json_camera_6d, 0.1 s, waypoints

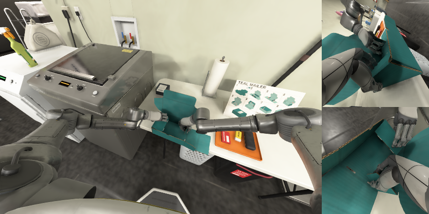R 191 174 805, 26 63 73, -88 -14 44, 0, tips 17 41 134, 23 56 131, 4 52 125, -11 105 133. L -2 98 828, 30 23 93, -95 6 29, 55, tips 13 -15 134, 25 -89 135, 6 -84 135, -11 -85 131. Base. Head 11 46. Camera 1467, 0 -69 -72
{"right": {"position": [0.191, 0.174, 0.805], "rotation": [-0.386, 0.760, -0.523, -0.884, -0.144, 0.444], "gripper": 0.000, "thumb": [0.017, 0.041, 0.134], "index": [0.023, 0.056, 0.131], "middle": [0.004, 0.052, 0.125], "ring": [-0.011, 0.105, 0.133]}, "left": {"position": [-0.002, 0.098, 0.828], "rotation": [-0.008, 0.971, -0.240, -0.954, 0.065, 0.293], "gripper": 0.055, "thumb": [0.013, -0.015, 0.134], "index": [0.025, -0.089, 0.135], "middle": [0.006, -0.084, 0.135], "ring": [-0.011, -0.085, 0.131]}, "base": [0.000, 0.000, 0.000], "head": [0.193, 0.802]}

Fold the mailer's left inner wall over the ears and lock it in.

{"right": {"position": [0.192, 0.180, 0.808], "rotation": [-0.384, 0.756, -0.530, -0.883, -0.133, 0.449], "gripper": 0.000, "thumb": [0.023, 0.069, 0.122], "index": [0.023, 0.048, 0.126], "middle": [0.006, 0.046, 0.122], "ring": [-0.010, 0.105, 0.133]}, "left": {"position": [-0.005, 0.110, 0.841], "rotation": [-0.090, 0.951, -0.295, -0.969, -0.015, 0.247], "gripper": 0.051, "thumb": [0.014, -0.019, 0.134], "index": [0.025, -0.091, 0.135], "middle": [0.006, -0.082, 0.135], "ring": [-0.011, -0.080, 0.131]}, "base": [-0.001, 0.000, 0.000], "head": [0.193, 0.802]}
